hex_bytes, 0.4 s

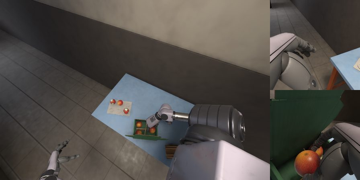R 136 842 149, 6 98 -21, -93 -2 -36, 31, tips 14 13 124, 23 75 125, 5 44 63, -12 42 56, -28 39 52. L -378 682 5, 37 81 46, 79 -1 -61, 96, tips 15 12 123, 26 -105 124, 5 -106 125, -16 -106 122, -40 -102 103. Base. Head -60 58. Camera 980, 0 85 52, 100 0 0

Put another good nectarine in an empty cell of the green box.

84A8358AD7FC82B817D46800800800800800800800800800800800800800800800800800800800800800000800800800800800800800800800800800800800800800800800800800800
